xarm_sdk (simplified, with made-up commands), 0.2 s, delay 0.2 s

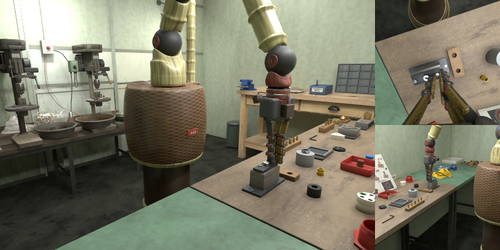R 597 -29 906, 1 0 -100, 19 98 0, 9. Base. Camera 963 -682 1174, -74 63 -23, 65 76 -1
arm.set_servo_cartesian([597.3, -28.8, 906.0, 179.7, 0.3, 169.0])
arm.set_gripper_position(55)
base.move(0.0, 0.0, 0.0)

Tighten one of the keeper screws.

arm.set_servo_cartesian([597.2, -28.2, 906.2, 179.9, 0.4, 176.9])
arm.set_gripper_position(152)
base.move(0.1, 0.1, 0.0)
